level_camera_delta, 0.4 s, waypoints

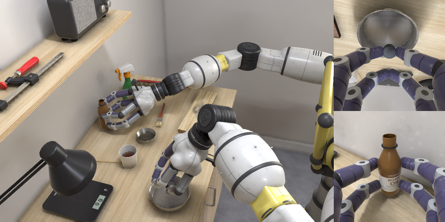R -313 940 1162, -92 29 -27, -29 -1 96, 42, tips 29 -33 233, 29 35 233, -29 33 233, -29 -32 234. L -50 915 754, -50 86 5, -10 0 -100, 21, tips 29 23 233, 29 -24 233, -29 -11 233, -29 8 234. Camera 1017, -3 62 78, 100 4 0

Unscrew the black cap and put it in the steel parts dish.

R500501500500500500485t500534486i501449476m501450475r501548478 L500503500500500500485t500467484i497549474m500548470r500452469
